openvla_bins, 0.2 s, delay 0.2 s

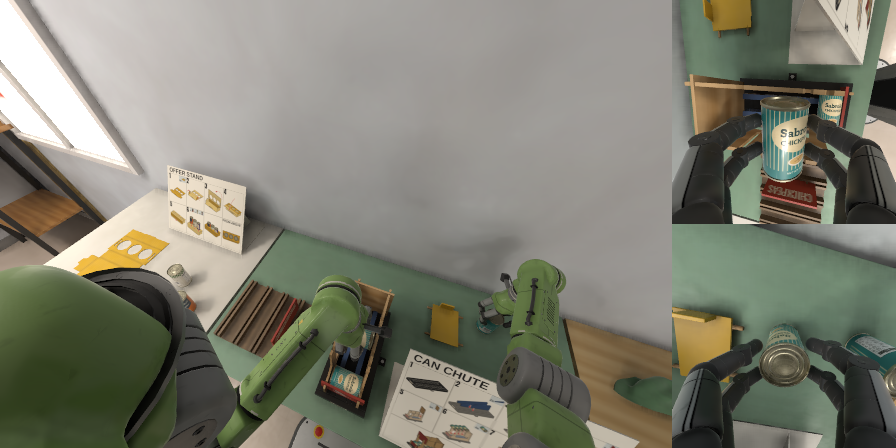R 517 308 796, 0 69 73, 99 9 -8, 47, tips 18 -31 147, 18 32 147, -18 33 147, -18 -32 147. L 53 277 618, 20 56 80, -33 81 -48, 47, tips 19 32 146, 18 -31 146, -18 -32 146, -18 31 146. Base. Camera 867, 0 -69 -73

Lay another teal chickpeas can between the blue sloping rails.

128 128 128 128 128 128 50 128 128 128 128 127 128 128 125 128 128 130 128 130 133 132 132 121 135 65 128 128 128 128 128 128 128 128 128 128 128 128 128 128 128
